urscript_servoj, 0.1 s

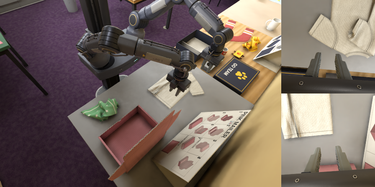R joints -12 57 21 57 -36 80 -54, 590 -29 172, 0 0 -100, 100 0 0, 30. L joints -1 47 0 59 -21 75 -84, 611 241 171, 0 0 -100, -100 0 0, 29. Torso joints 505. Base. Camera 784 -478 832, -39 39 -83, 69 73 2
servoj([-0.2149, 0.9943, 0.3634, 0.9895, -0.6279, 1.4000, -0.9486]) # right
rq_move(185) # right
servoj([-0.0209, 0.8210, -0.0018, 1.0258, -0.3599, 1.3173, -1.4574]) # left
rq_move(188) # left
set_torso([0.505])
set_base([0.000, 0.000, 0.0000])

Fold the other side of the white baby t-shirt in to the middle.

servoj([-0.2133, 0.9998, 0.3620, 0.9921, -0.6294, 1.3919, -0.9473]) # right
servoj([-0.0197, 0.8355, -0.0017, 1.0095, -0.3599, 1.3183, -1.4591]) # left
